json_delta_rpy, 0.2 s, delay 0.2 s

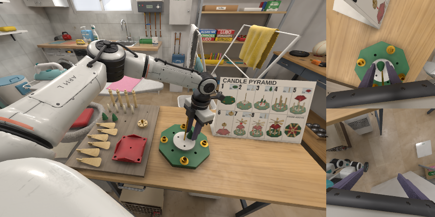R 222 -458 133, 0 0 -100, 1 -100 0, 128. L 519 119 67, -3 2 -100, -58 -81 0, 39. Base. Head 31 39. Camera 143 45 510, 66 40 -63, 52 -85 0

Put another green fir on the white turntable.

{"left": {"position": {"x": 1.7, "y": 1.2, "z": 26.2}, "rotation": {"roll": -0.2, "pitch": -0.2, "yaw": 0.2}}}
